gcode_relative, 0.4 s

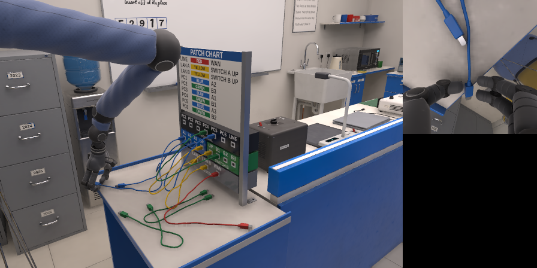R 498 172 807, -6 22 -97, -84 -54 -7, 24, tips 0 -24 159, 15 22 159, -15 23 160. Base. Camera 182 -1051 1464, 55 76 -34, 80 -59 -2

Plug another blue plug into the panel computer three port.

G91 G1 X-0.6 Y0.1 Z-0.1 A0.0 B0.0 C0.0 S12.5
M100 (thumb) 0.0 5.5 -0.2
M100 (index) 0.0 -6.6 -0.8
M100 (middle) 0.0 -7.2 0.2
